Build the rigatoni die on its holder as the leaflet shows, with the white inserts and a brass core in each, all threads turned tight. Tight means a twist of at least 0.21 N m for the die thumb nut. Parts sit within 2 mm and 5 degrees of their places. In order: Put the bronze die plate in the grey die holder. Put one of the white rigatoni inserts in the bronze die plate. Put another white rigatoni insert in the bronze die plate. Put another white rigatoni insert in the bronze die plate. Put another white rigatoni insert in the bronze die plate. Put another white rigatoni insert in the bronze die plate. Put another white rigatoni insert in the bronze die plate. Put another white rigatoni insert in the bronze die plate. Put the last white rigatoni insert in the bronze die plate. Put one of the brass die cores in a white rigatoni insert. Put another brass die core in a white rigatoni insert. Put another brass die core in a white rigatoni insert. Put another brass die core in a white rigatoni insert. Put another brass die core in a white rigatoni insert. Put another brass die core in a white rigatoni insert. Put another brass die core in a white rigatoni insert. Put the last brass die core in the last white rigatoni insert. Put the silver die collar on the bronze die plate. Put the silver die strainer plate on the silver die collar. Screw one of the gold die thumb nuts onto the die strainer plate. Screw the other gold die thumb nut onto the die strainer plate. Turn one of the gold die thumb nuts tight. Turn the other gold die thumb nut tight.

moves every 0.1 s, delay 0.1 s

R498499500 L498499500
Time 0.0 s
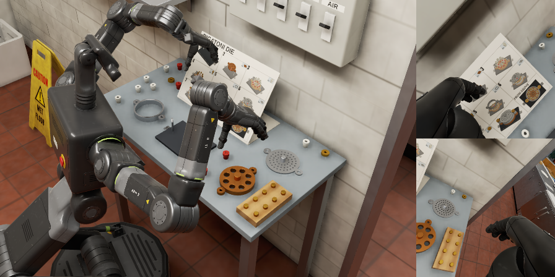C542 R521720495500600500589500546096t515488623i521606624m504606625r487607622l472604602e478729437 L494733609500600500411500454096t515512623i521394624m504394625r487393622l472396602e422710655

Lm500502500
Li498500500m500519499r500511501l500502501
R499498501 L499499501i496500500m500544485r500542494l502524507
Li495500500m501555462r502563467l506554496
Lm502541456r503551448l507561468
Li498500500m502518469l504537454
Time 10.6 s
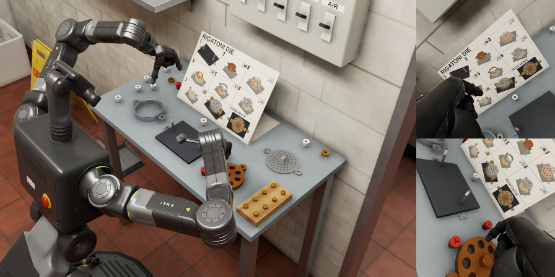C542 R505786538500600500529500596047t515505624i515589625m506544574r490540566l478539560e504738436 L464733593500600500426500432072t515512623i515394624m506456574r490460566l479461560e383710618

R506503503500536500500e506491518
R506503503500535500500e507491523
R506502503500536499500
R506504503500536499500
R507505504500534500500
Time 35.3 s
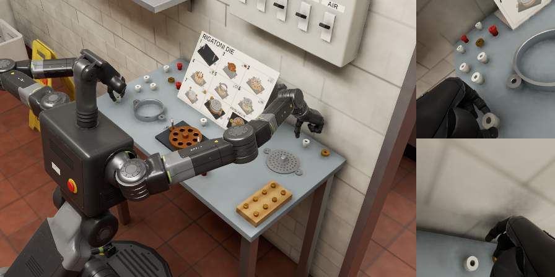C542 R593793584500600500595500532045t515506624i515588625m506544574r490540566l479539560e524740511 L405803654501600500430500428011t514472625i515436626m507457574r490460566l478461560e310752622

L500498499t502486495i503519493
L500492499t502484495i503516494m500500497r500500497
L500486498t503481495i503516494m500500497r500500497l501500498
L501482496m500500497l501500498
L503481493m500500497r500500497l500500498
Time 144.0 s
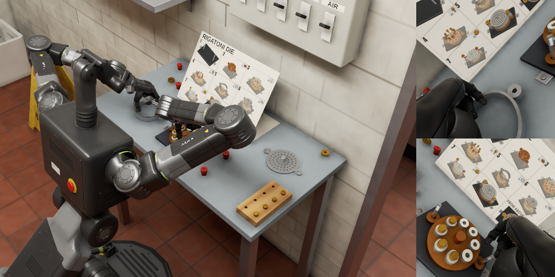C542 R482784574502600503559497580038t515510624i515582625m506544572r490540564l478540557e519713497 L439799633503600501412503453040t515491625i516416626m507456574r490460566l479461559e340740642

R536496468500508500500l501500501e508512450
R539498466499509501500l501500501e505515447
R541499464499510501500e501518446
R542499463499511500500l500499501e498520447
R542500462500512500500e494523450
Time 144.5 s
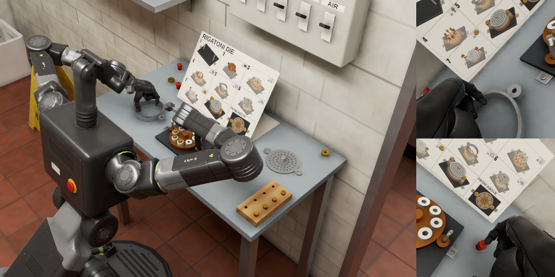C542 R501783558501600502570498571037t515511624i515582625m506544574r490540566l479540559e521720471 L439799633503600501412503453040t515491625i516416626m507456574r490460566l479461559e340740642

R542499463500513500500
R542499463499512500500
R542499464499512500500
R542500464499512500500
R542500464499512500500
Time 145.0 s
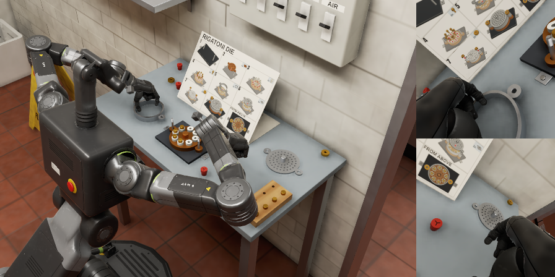C542 R523783538500600501584499554037t515511624i515582625m506544574r490540566l478539559e517733446 L439799633503600501412503453040t515491625i516416626m507456574r490460566l479461559e340740642

R541500465499510500500
R538500466500509500500
R535502469500508500500
R530504473499506500500
R526506478499505499500
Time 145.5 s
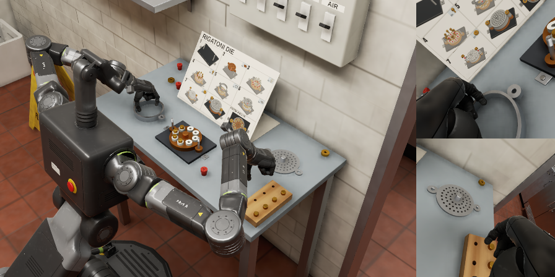C542 R543784520500600501592500538037t515511624i515582625m506544574r490540566l478539559e509746432 L439799633503600501412503453040t515491625i516416626m507456574r490460566l479461559e340740642

R522508482500504499500
R517511485
R513513489
R507514493
R503513497
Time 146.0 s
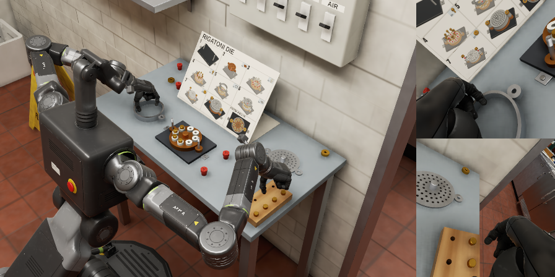C542 R554789511500600501594500533037t515511624i515582625m506544574r490540566l478539559e506750428 L439799633503600501412503453040t515491625i516416626m507456574r490460566l479461559e340740642

R501508499
R500503500
hold
hold
hold
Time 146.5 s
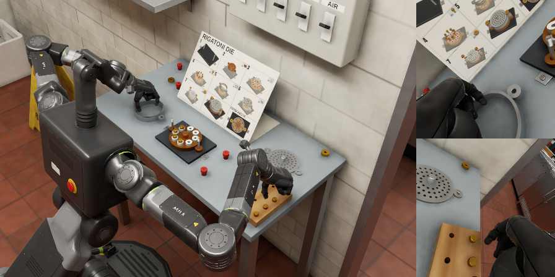C542 R555793510500600500594500533037t515511624i515582625m506544574r490540566l478539559e505751427 L439799633503600501412503453040t515491625i516416626m507456574r490460566l479461559e340740642

hold
hold
R498499501
hold
R499499501
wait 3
R500504501t500505500i500494500
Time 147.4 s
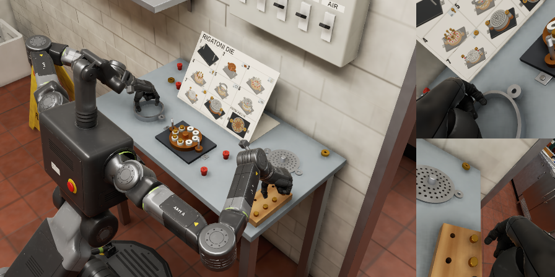C542 R555793510500600500594500533037t515511624i515582625m506544574r490540566l478539559e505751427 L439799633503600501412503453040t515491625i516416626m507456574r490460566l479461559e340740642

R500510501t500511500i500489500
R500514501t500512500i500488500
R500514501t500511500i500488500
R500510501499500500500t500510500i500488500
R499507500t500510500i501488500
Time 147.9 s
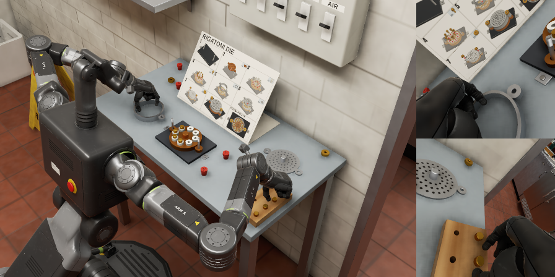C542 R556799511500600500594500533017t515524624i515568625m506544574r490540566l478539559e505751427 L439799633503600501412503453040t515491625i516416626m507456574r490460566l479461559e340740642

R499503500500500500500t500510500i500495500
Rt500504500i500495500
Rt500500499i500497499
R499500500t501506497i501491497m500500499r500500499l501500499
R499494499t502513496i503486495m500500497r500500497l501501497
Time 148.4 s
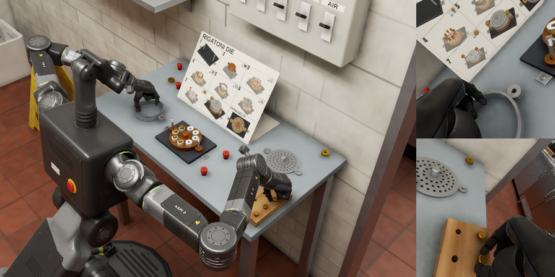C542 R556800511500600500594500533005t515531624i516560626m506544574r490540566l478539559e505751428 L439799633503600501412503453040t515491625i516416626m507456574r490460566l479461559e340740642

R499487500t502516495i503484494
R500480500t501511497i501490497m500500497r500500497l501501497
R498479502t501506498i500495498m500500497r500500497l501501498
R493485506m500500497l500500498
R487491513m500500497r500500497l500500498
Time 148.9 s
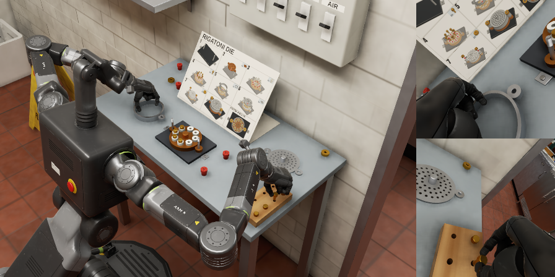C542 R555793511500600500594500533004t515532624i516558625m506544569r490540562l479540555e506751428 L439798633503600501412503453040t515491625i516416626m507456574r490460566l479461559e340740642

R480494522500498500500m500500497l500500498
R473494530500496500500t501506499m500500497r500501497l500501498
R467494536500494500500e516479523 Le500500501
R464495539500493500500m500500497r500501498l500501499e517476528
R463495539500491500500m500501498r500501499l500501499e517475531
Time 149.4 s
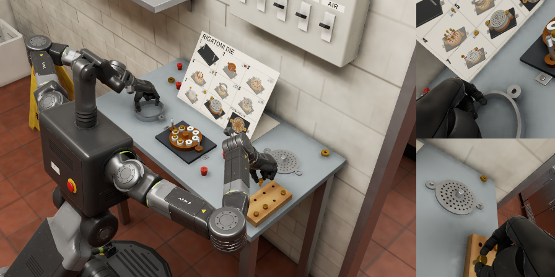C542 R542790526500600500592500539004t515532624i516558625m506544565r490541558l478541552e512745435 L439798633503600501412503453040t515491625i516416626m507456574r490460566l479461559e340740642

R463496539500490501500t501508498i501493498r500501499
R463494540500489501500t502510497i502491497m500500499r500501499
R463496539500488500500t502512497i502489497r500501499
R463496539500488500500t502510497i501491497m500500499l500500499e511477542
R463496539501488500500t501506498i500494498 Le500497499
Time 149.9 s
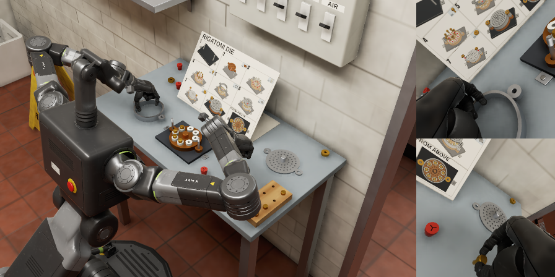C542 R523788546500600499583500556003t515533624i517558625m506545563r490542557l478542552e520733453 L439799633503600501412503453040t515491625i516416626m507456574r490460566l479461559e340740642

R464495539501489500500
R463495539500489501500
R463496539500489501500
R463496539501490500500e498485549
R464497538501491500500l501500501
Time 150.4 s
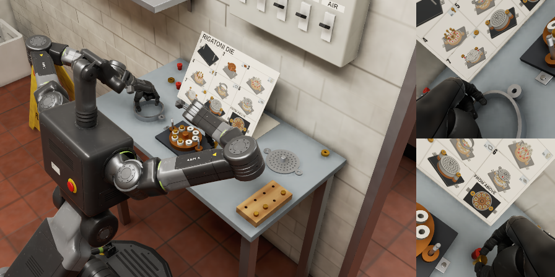C542 R505787568500600499570501571004t515532624i516558625m506545563r490543556l478542551e524723478 L439799633503600501412503453040t515491625i516416626m507456574r490460566l479461559e340740642

R465498536501493500500
R471500530501495500500m500500501
R477503524
R485506516e494499525
R491508508
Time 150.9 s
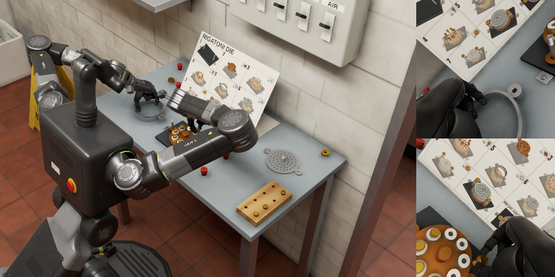C542 R490787585500600500563500578004t515532624i516558625m506545563r490543557l478542551e521719502 L439799633503600501412503453040t515491625i516416626m507456574r490460566l479461559e340739642

R496504502
hold
hold
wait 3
R501499498
hold
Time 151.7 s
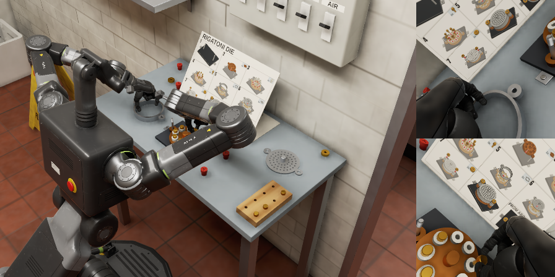C542 R488789586500600500563500578004t515532624i516558625m506545564r490543557l478542551e520719506 L439799633503600501412503453040t515491625i516416626m507456574r490460566l479461559e340739642

R501499498
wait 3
R499500498
R498500499
R498501499501500500500
R499502499501500499500
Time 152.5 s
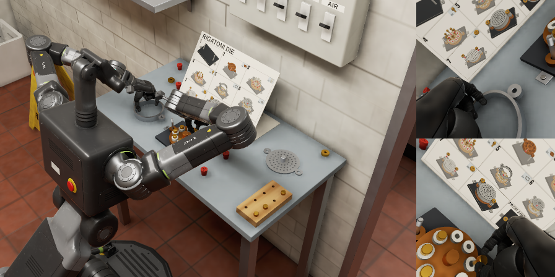C542 R488790586500600500563500578004t515532624i516558625m506545564r490543557l478542551e520719506 L439799633503600501412503453040t515491625i516416626m507456574r490460566l479461559e340739642

R499504498501500499500
R499504498501500499500
R500505498
R500505498501500500500
R500505499
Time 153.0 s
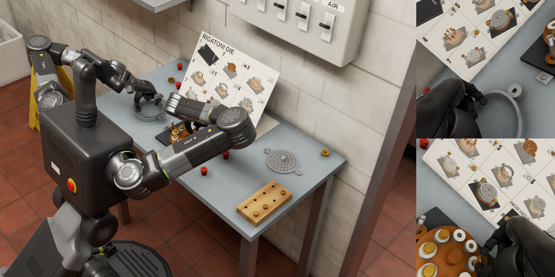C542 R488792586501600502563498578004t515532624i516558625m506545564r490543557l478542551e520721507 L439799633503600501412503453040t515491625i516416626m507456574r490460566l479461559e340739642

R500505499
R500505499
R500505498
R500505498
R500505498
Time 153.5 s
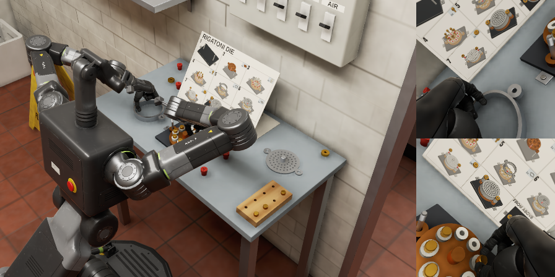C542 R488795586501600502563497578004t515532624i516558625m506545564r490543557l478542551e521723507 L439799633503600501412503453040t515491625i516416626m507456574r490460566l479461559e340739642

R500503499
R499501499
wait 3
R500500499t501503499i500497499
R500501499t500501500i500499500
Rt500499500i500501500
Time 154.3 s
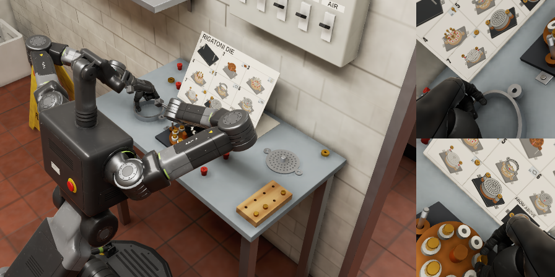C542 R488797586501600502563497578004t515532624i516558625m506545564r490543557l478542551e521724508 L439799633503600501412503453040t515491625i516416626m507456574r490460566l479461559e340739642

Rt500498500i500502500
R500493498t500498500i500502500
R501486498t500497500i500503500e497490496
R503484495t500492500i499510500m500499503r500498502l500499502
R506488490t500486500i499515500r500498504l500498503
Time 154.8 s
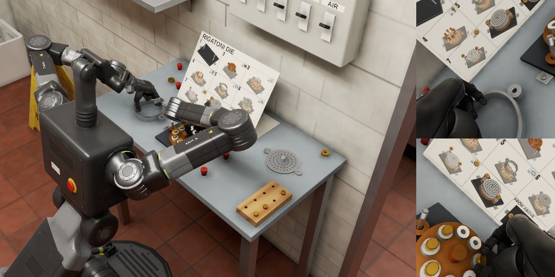C542 R488795586501600502563497578008t515530624i516561625m506545564r490543557l478542551e521722507 L439799633503600501412503453040t515491625i516416626m507456574r490460566l479461559e340740642

R513492481t500483500i499518500m500497505l501497504
R520495472500501500500i500513500m500498505l501499505
R528496462500502500500m500500506r500500505e507503452
R532496456500504500500m500501505l500500503e506504441
R533496453500505500500r500500504
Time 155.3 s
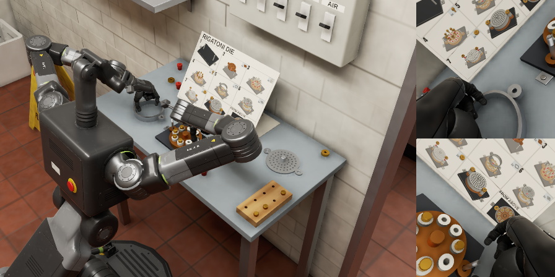C542 R498791572502600502565497576036t515511624i515582625m506543572r490541563l479539558e524722485 L439799633503600501412503453040t515491625i516416626m507456574r490460566l479461559e340740642

R533497453499505500500l500500501
R534497453499505501500l500500501
R534497454499506501500e489521436
R533497454499507500500e484521442
R533497454499507500500
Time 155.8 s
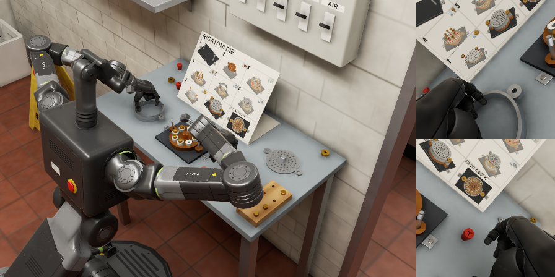C542 R513790550500600502571498570037t515511624i515582625m506543574r490541566l479539559e521731457 L439799633503600501412503453040t515491625i516416626m507456574r490460566l479461559e340740642

R533498454499506500500
R534497453499506500500
R534497453499506500500
R533498454499506500500
R533499456499505500500
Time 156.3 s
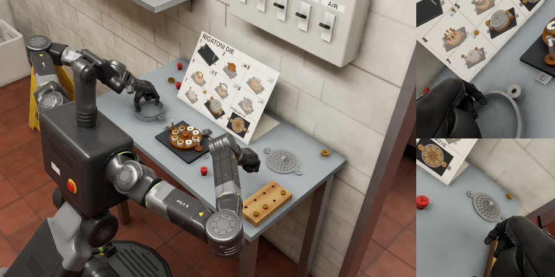C542 R531789526500600501579499562037t515511624i515582625m506543574r490541566l479539560e509747431 L439799633503600501412503453040t515491625i516416626m507456574r490460566l479461559e340740642

R531501458499504500500
R526503464499502500500e480521485
R521505471e484519489
R513507482
R508509490
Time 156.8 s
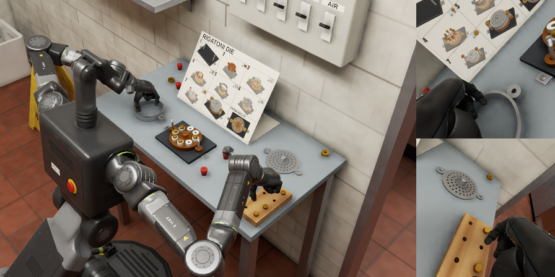C542 R545790505499600500582500557037t515511624i515582625m506543574r490541566l479539560e496760420 L439798633503600501412503453040t515491625i516416626m507456574r490460566l479461559e340740642

R503506496
hold
R499499500
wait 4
R499499502
hold
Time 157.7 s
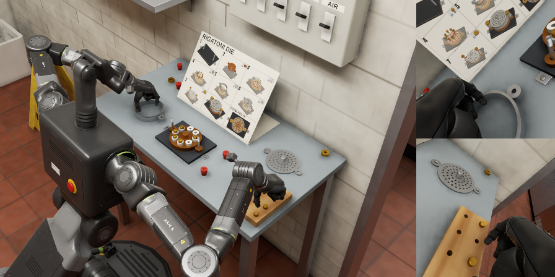C542 R547793502500600500582500557037t515511624i515582625m506543574r490541566l479539560e494762419 L439798633503600501412503453040t515491625i516416626m507456574r490460566l479461559e340740642

hold
hold
R500505501500501500500t500506500i500494500
R500512501t500512500i500489500
R500515501t500512500i500488500
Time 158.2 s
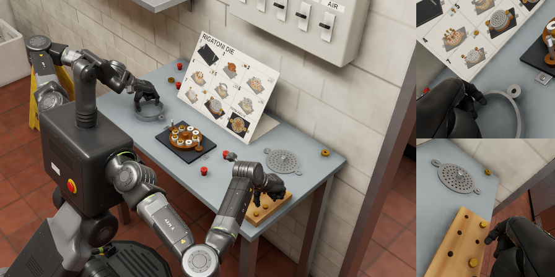C542 R547793503500600500582500557035t515512624i515581625m506543574r490541566l479539560e495761419 L439798633503600501412503453040t515491625i516416626m507456574r490460566l479461559e340740642

R499514500t500510500i500488500
R499511500t500509500i500489500
R500507500t500508500i501488500
R500503500t500509500i500495500
Rt500509500i501495500
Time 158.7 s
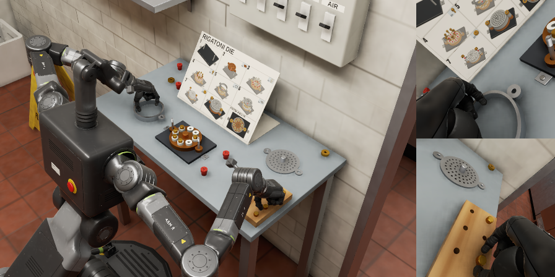C542 R547800503500600500582500557010t515528624i515563626m506543574r490541566l479539560e494762419 L439798633503600501412503453040t515491625i516416626m507456574r490460566l479461559e340740642

Rt500501500i500494499
R499500499t501506498i502489497m500500498r500500498l500500498
R500494500t502512495i503484494m500500497r500500497l501500497
R500486500500500500500t502515495i503485494m500500497
R499481501t501511497i501489497m500500497r500500497l501501497
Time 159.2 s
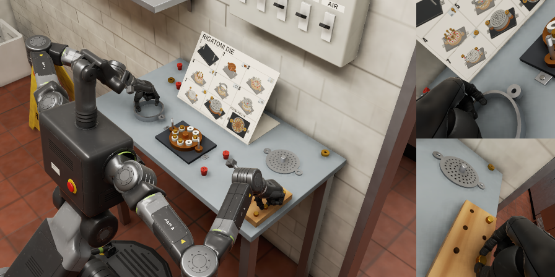C542 R547799503500600500582500557003t515532624i516557625m506543572r490541564l479539558e494762419 L439799633503600501412503453040t515491625i516416626m507456574r490460566l479461559e340740642

R497481502t500506498i500494498m500500497r500500497
R493485509m500500497l500500498
R488490518i501493498m500500497r500500497l500500498
R481494530500499500500m500500497l500500498
R476495539500498500500
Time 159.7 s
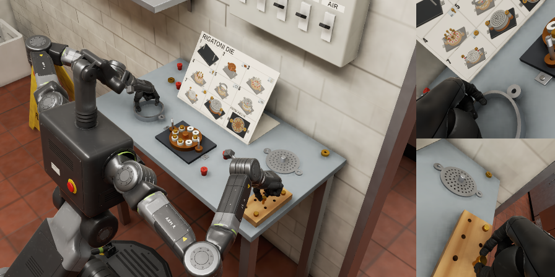C542 R545792507500600500582500557004t515531624i516557625m506543568r490540560l479540554e497759420 L439798633503600501412503453040t515491625i516416626m507456574r490460566l479461559e340740642

R471495544500497500500m500500497r499501498l500501498
R469495546500496500500m500501498
R468495547500495500500t501509498i501491497m500501498e529465538
R469495547500495500500t501511497i502490496r500501499l500501499e527461543
R468495548501494500500t501509498i501491497m500501499e524460549
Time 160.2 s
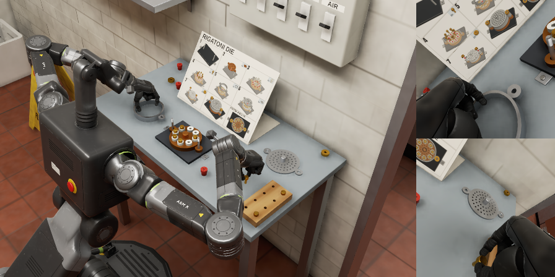C542 R531790529500600500579500561004t515532624i516557626m507544564r490541557l478541552e511744435 L439799633503600501412503453040t515491625i516416626m507456574r490460566l479461559e340739642

R468496547500494501500t501508498i501493497r500502499
R468495547501494501500t501507499i501494498
R469496547501494500500t501509498i501492497
R469495547501494500500t501508498i501492498e508477560
R468495547500494500500t501507498i501493498e503476561
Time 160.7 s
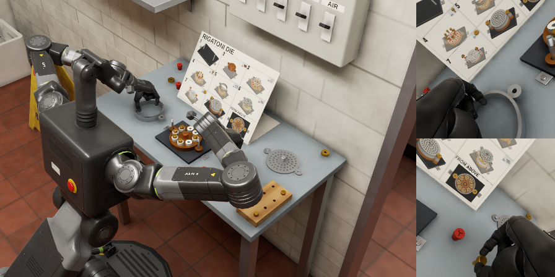C542 R513788557500600500571500570004t515532624i516557625m507545563r490543556l478542551e523724469 L439799633503600501412503453040t515491625i516416626m507456574r490460566l479461559e340740642

R468495546500495500500i501492498e499481560
R468496546501495500500e496486557
R469497546501495500500e492490557
R471498544501496500500t500508498e489492553
R474500538t500507498i501493497
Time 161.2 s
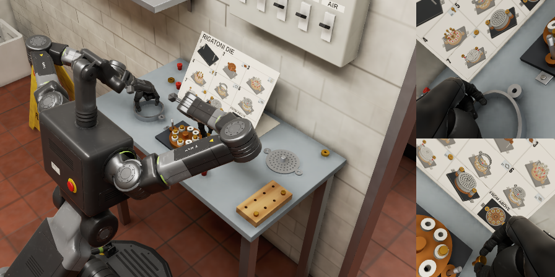C542 R499786579500600500565500576004t515532624i516557626m507545563r490543556l478542551e521718494 L439799633503600501412503453040t515491625i516416626m507456574r490460566l479461559e340739642

R479503530500499500500
R486506519
R492507511i501493498
R497505503
hold
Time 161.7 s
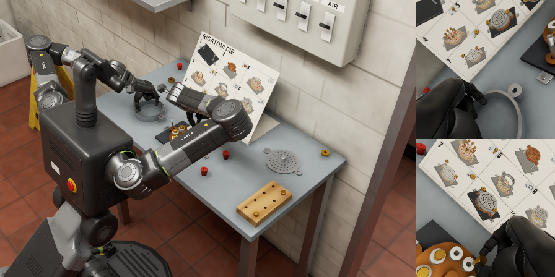C542 R489789594500600499564501577005t515532624i516557625m507545563r490543556l478542551e517718512 L439799633503600501412503453040t515491625i516416626m507456574r490460566l479461559e340739642

R500499499501500500500
hold
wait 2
R500499498
R501499497
hold
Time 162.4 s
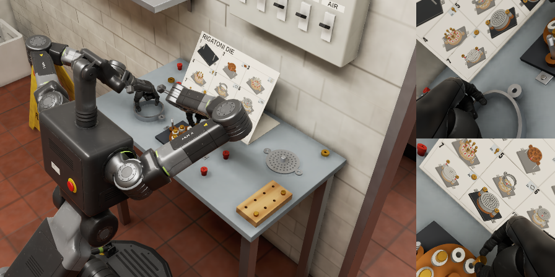C542 R489789595500600500564500577005t515532624i516558626m507545563r490543556l478542551e517718512 L439799633503600501412503453040t515491625i516416626m507456574r490460566l479461559e340739642

R501498498
hold
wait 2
R499500498
R497500499501500500500
R497501499
